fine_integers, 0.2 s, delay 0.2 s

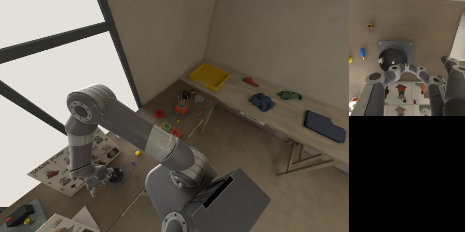R 366 402 923, -1 4 -100, -23 97 5, 6, tips 0 -16 176, 30 94 176, 0 14 178, -30 97 176. Base. Camera 0 114 1786, 48 -35 -80, -59 -81 0
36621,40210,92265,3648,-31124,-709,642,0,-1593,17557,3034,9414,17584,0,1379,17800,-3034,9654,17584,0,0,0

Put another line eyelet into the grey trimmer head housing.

36585,40576,90982,3782,-31122,-783,0,0,-564,17174,3034,9420,17578,0,-284,17083,-3034,9616,17602,-3,0,-1
